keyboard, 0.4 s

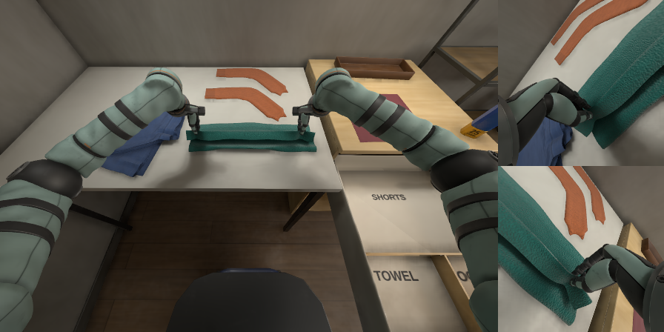R 181 419 415, 0 98 -18, -1 18 98, 0, tips 12 29 105, 18 41 105, 2 39 105. L -183 419 414, 0 98 -18, 0 -18 -98, 0, tips 13 -29 104, 18 -41 105, 4 -41 105. Base. Head 0 42. Camera 1233, 0 84 54, 100 0 0

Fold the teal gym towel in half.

R> f13 w7 k2 L> a1 f14 w7 k1
